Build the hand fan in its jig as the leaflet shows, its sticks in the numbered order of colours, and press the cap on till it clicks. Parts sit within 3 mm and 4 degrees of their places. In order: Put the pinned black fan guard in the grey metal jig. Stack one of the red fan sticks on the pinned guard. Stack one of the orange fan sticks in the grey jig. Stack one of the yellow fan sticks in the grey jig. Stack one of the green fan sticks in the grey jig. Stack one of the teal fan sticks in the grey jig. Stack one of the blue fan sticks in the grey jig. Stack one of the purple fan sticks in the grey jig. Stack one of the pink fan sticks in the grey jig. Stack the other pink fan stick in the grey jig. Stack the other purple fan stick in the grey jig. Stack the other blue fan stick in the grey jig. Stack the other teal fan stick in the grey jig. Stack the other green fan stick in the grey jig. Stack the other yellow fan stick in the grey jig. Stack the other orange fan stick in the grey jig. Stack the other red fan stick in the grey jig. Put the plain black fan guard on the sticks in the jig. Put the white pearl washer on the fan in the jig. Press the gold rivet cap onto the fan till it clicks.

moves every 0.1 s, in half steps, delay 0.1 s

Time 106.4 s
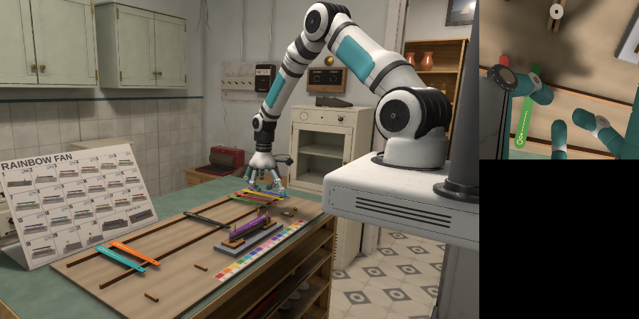C513 R522599557501600500406501466030t500477633i613463629m513519633r486519633l387463629e556466494

R532500607500458500500
R532508605502458500500
R534518601502458502500
R539544595502458502500
R544566586502460500500
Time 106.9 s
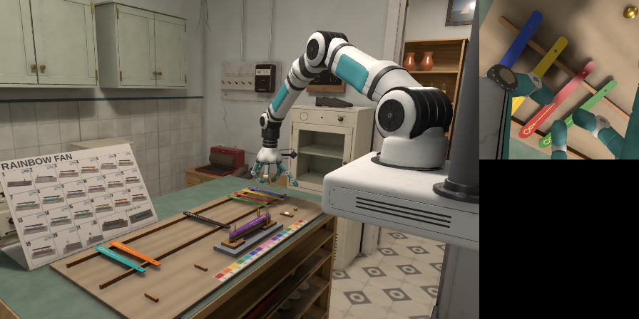C513 R530602585500600499427499432030t500477633i613463629m513519633r486519633l387463629e561486508

R537562561502470500500
R526540535502482500500
R514518514504492500500
hold
R500496498502500500500
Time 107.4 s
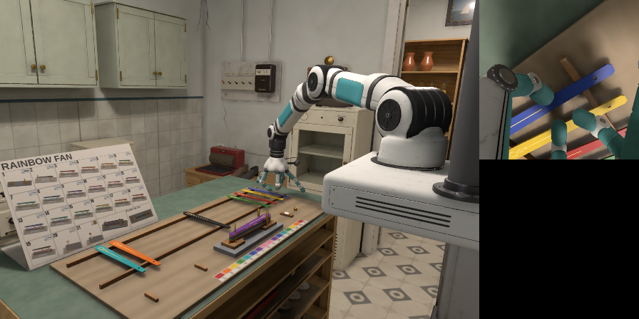C513 R538614598500600500442500418030t500477633i613463629m513519633r486519633l387463629e564500513

hold
hold
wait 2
R498498496
R497496494
hold
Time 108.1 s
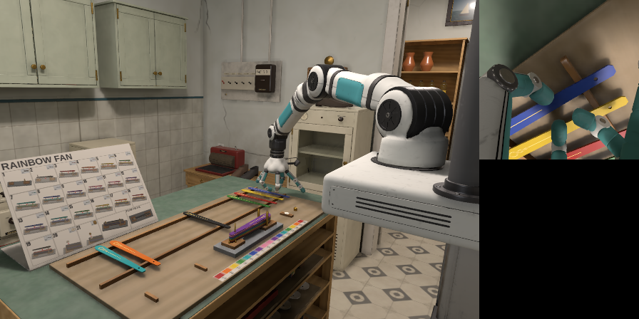C513 R537614597500600500442500419030t500477633i613463629m513519633r486519633l387463629e563499513

hold
hold
R500514496500498500500t500504500m498497500r502497500
R500526496t500505500m497496500r503496500
R500522496t500505500m497496500r503496500
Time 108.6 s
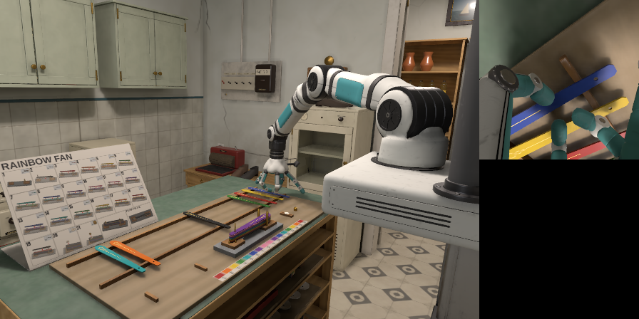C513 R537617597500600500443500418024t500480633i613463629m512517633r488517633l387463629e563501513

R500510498500500500500t500505500m497496500r503496500
R500502498t500505500m497496500r503496500
Rt500502499i499501501m499498499r501498499l501500501
Rt500503497i497501503m498497497r502497497l504501504
R502500496i495502505l506502505
